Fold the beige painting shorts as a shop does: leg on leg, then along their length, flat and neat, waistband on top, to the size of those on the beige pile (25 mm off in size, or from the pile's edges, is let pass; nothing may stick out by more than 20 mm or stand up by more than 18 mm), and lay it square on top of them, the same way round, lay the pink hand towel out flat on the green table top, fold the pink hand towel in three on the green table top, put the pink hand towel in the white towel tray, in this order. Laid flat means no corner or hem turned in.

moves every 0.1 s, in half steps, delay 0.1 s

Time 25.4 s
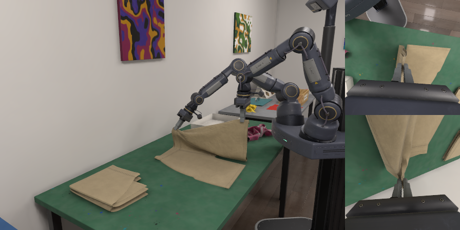C514 R501622645441580489457458421004e599529664 L590595590500600500450500414006e639494546

R517498508 L523498518500496500500 B511514492
R517500508500498500500 L521500519 B511514492
R517498508501496502500 L523498518502498499500 B510514492
R515496509 L525498518502496499500 B510514492
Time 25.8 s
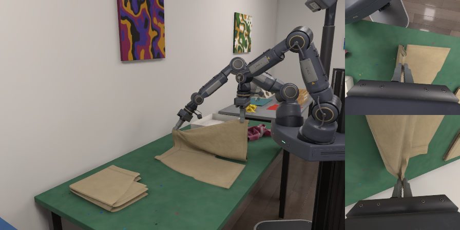C514 R501622645441580490456458420004e598528663 L590595591500600500449500414006e634493543

R517498510498498501500 L524498516500496500500 B511514492
R517498508498496501500 L522498517 B511514492
R515498509 L520498517500498500500 B511514492
R517498508500498500500 L523498518500496500500 B510514492
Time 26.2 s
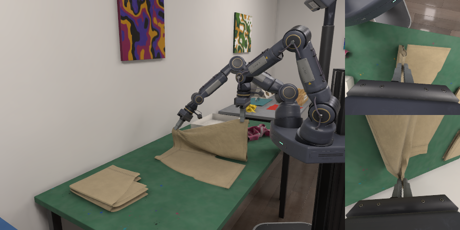C514 R501622646441580489457457420004e597526663 L590595591500600500449500414006e630492539

R516498506500496500500 L522498517 B510513492
R517498508 L524500516500498500500 B510513492
R515498509500498500500 L522500517500498500500 B510513492
R514498507500498500500 L520498517500496500500 B510513493
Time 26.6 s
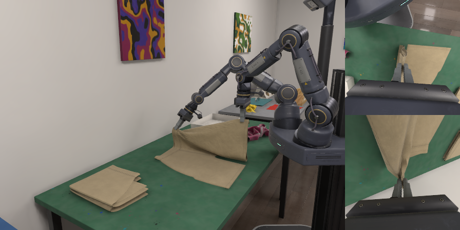C514 R502622646441580489456458421004e596525662 L590595591500600500449500414006e626492537

R517498508501496502500 L522498517 B510514493
R516498506 L522498515500498500500 B510513493
R514496507500498500500 L522498515500498500500 B509513492
R514498507500498500500 L520498517500496500500 B509513492
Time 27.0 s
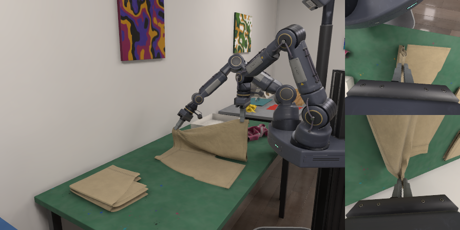C514 R501622646441580490457458420004e596524661 L590595591500600500449500414006e621491535

R514500507498498501500 L520498515 B509512493
R513498505498498501500 L519498514502498499500 B510511494
R514498507500496500500 L519498514500498500500 B509512494
R513498505 L519500514500498500500 B508512493
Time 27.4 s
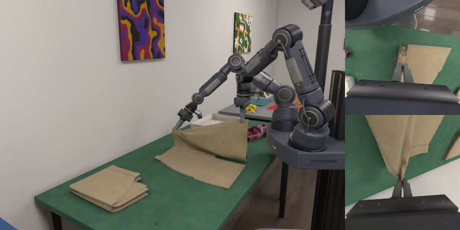C514 R501622647441580489456457421004e595524660 L590595591500600500449500414006e617491533

R513496505501498502500 L521498513500496500500 B508511493
R514496507 L518498512 B508510494
R511500506500498500500 L516498513500498500500 B508510494
R511498504 L516498513 B508510494
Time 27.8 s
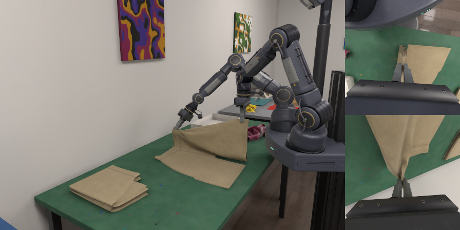C514 R502622647441580490456458421004e595523660 L590595591500600499449500414006e614491532

R511496506500498500500 L517498510500498500500 B508510494
R511498504 L517500508 B507510495
R511498504498498501500 L515500509500498500500 B506509495
R511498504499498503500 L515498509 B506508495
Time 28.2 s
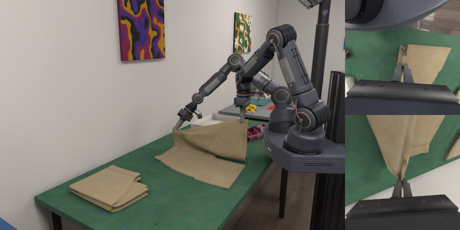C514 R502622647441580490456458421004e595523659 L590595591500600499449500414006e610491531

R511498504501498502500 L515498509502498499500 B506508496
R510498502500498500500 L515498509 B506508496
R507496501500498500500 L511498506500498500500 B506508496
R508498503 L512498508 B506507496
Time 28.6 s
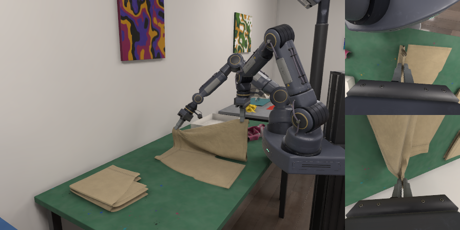C514 R502622647441580490456457421004e595523659 L590595591501600500449500414006e608491530

R508498503 L512498508500498500500 B505506496
R508498503500498500500 L512498508 B504506496
R508498503 L511498506 B504506497
R507498501 L511498504 B504506497
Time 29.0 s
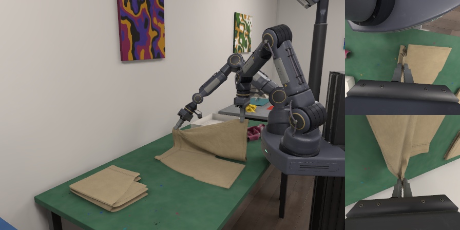C514 R502622648441580490456458421004e595523659 L590595592501600500449500414006e605492529

R506498499 L510498502500498500500 B504505497
R504498500501498502500 L507498501 B503504497
R504496500 L508498503 B503504498
R505496502 L508500503 B503503498
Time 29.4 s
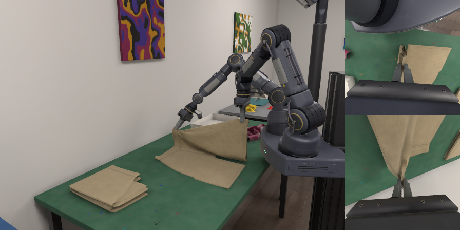C514 R502622647441580490457458420004e595523658 L590595592501600500449500414006e604492529

R504496500 L506500499 B502503498
L504498500 B501502499
R504498498 L506498499 B501502499
hold
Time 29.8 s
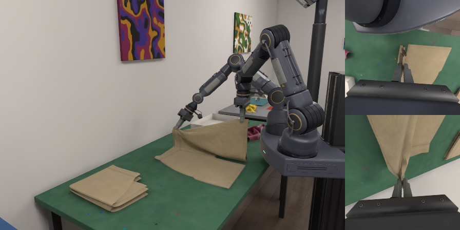C514 R502622647441580490456458421004e596523658 L590595592501600500449500414006e603492529

L504500498500498500500 B501501499
hold
hold
L501498497
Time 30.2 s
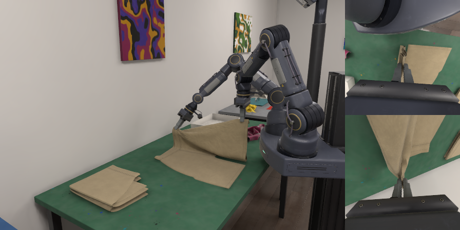C514 R502622648441580490456458421004e595523658 L590595592501600500449500414006e603492529

hold
hold
hold
hold
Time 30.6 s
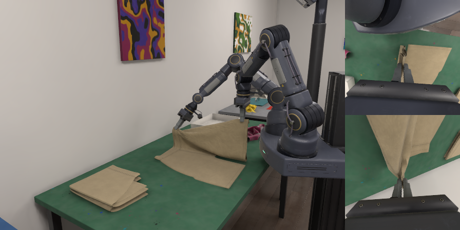C514 R502622648441580490456458421004e595523658 L590595592501600500449500414006e603492529

hold
hold
hold
R501498497
R499498492502500499500 L498500490502500499500
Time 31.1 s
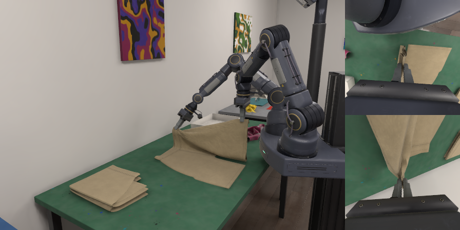C514 R502622648441580490456458421004e595523658 L590595592501600500449500414006e603492529

R496498486506500498500 L494502481504500498500
R493498479508502494500 L489506470506500498500
R490500472512502493500 L486508462506500498500
R488502466514500492500 L483512455507500497500
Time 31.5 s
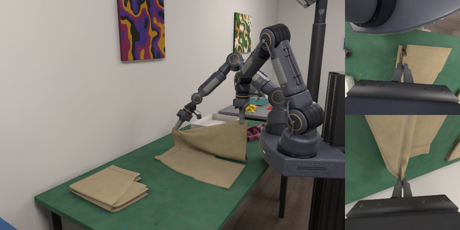C514 R501622644443582494454463419004e592521653 L588597587502600503449503414006e602491525

R488502466515502489500 L481516451509500496500
R488504468517502488500 L479520452508500494500
R488506468518502490500 L479520452508500494500
R486506473516502491500 L481522456509500496500
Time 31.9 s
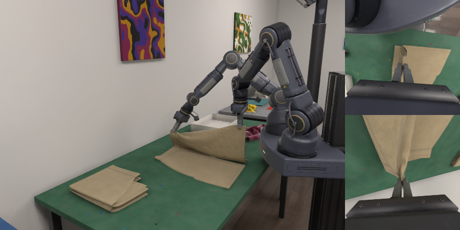C514 R498623637450586504451476416004e584518637 L584601578506599509449510414006e599491517

R489506474515502489500 L480524459509500496500
R490510476515502489500 L480528459508500494500
R489514479514502492500 L479532461507500495500
R489518481512502493500 L481534465507500497500
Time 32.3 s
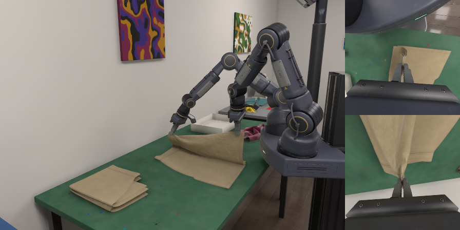C514 R495626632457589515449489415004e578519623 L579607569509598515450518415006e594492510

R492520482513502490500 L481538465507502497500
R492520482513502490500 L482538464507502497500
R489522481514502492500 L481540465507502495500
R490522482512502493500 L481538465507500495500
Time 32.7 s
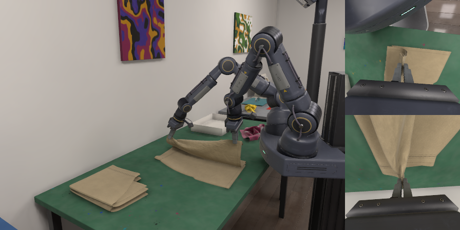C514 R492630628463590524447501415004e573524613 L574615561512597521450524417006e587495506

R492520482512502493500 L481538465507500497500
R492518482512502493500 L483538466507500497500
R492518482509502492500 L483538466507502495500
R490520482509502492500 L481538465507502495500
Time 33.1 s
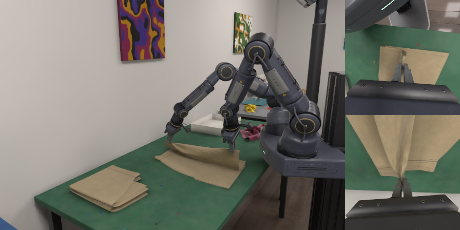C514 R490635624469589532446511416004e569530605 L570624553516595526450530419006e579501500

R490520482510500493500 L481538467507500497490
R492520482510500493500 L483538466509500496500
R493518483509502492500 L481538467508502494500
R491520484511502491500 L482540468507502495500
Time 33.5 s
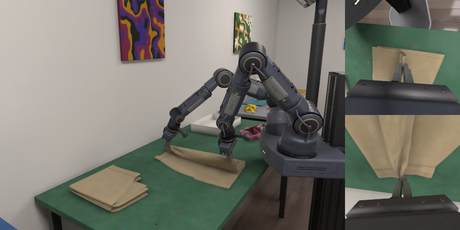C514 R488640620474589539447520418004e565538599 L566633546520593532451537421006e571509492

R491520484512502493500 L483540470507500495500
R491520484514502492500 L485542470508500494500
R491520484514500492500 L484540468510500493500
R493520488514500492500 L486538471508500494500
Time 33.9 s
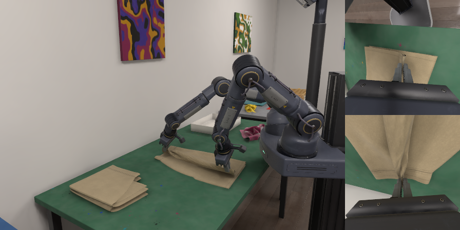C514 R486645616481586547447531421004e563549594 L562642539524590537452544424005e564520482

R495516489512502493500 L489532479507500497500
R497512493508502494500 L493524483506500498500
R500508496506500498500 L495516489504500498500
R502504499504500498500
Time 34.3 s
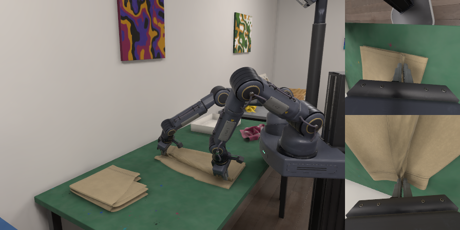C514 R484648614486583554448540424004e561560591 L559648535526587542453549427005e562530474

L502502499
hold
L502498499
hold
R503500501498500501510 L503498501499500498510
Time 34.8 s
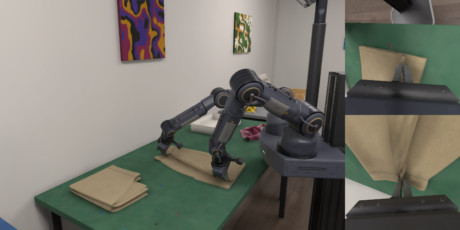C514 R484648614486583555448541425004e561562590 L559649534526587542453550427005e561531473

R503498501498500501504 L503498501499500498504
R501498502500500500509 L502498499500500500509
R500496500 L502496499
R502496499500500500506 L502496499500500500506
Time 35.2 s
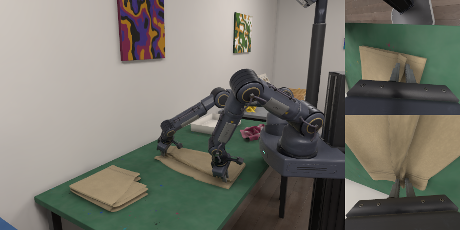C514 R484648614486583554448541425014e561562590 L559649534527587542454550427015e561531473

R502494499 L500496500
R502494499500500500510 L500494500500500500523
R501490497 L499490498
R500486496500500500510 L500486496500500500510
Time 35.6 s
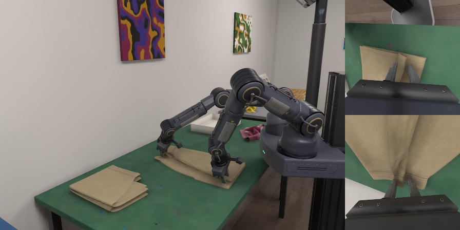C514 R484648613486583554448541425030e561562590 L558648534527587542454550427030e562531472

R498480496 L500482496
R498480496 L500480496
R500478496495500504500 L498478494497500503500
R502476495492500508503 L497476493495500504503
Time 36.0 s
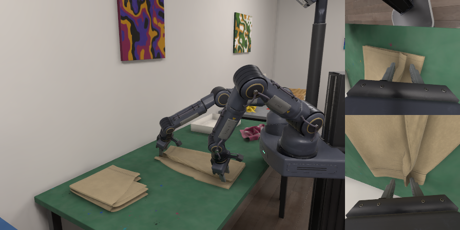C514 R483644612486583554448541425040e561561590 L558645533527587542454550427040e564528471

R505472496491500508500 L498474494493500505500
R505474496490500507500 L498476494491500504500
R504474494488500507500 L497476493491500504500
R504476494490500507500 L497474493493500503500
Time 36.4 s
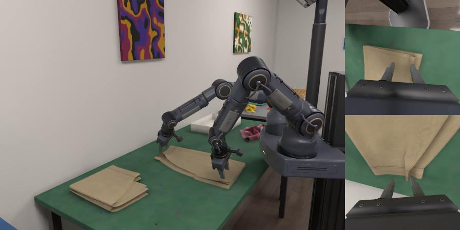C514 R483639611481586548446532422043e562551591 L557639531524590537452544424043e567521474

R503482497493500505500 L500482496494500502500
L502494499498500501503
hold
hold
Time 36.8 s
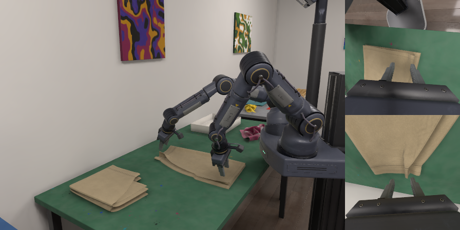C514 R483636610479587544446527421043e564546592 L556636530522591535452541423043e570517476

hold
hold
R503498501
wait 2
R504508509500500500491 L506508504495500504488
R505516517497500499479 L511518506492500506477
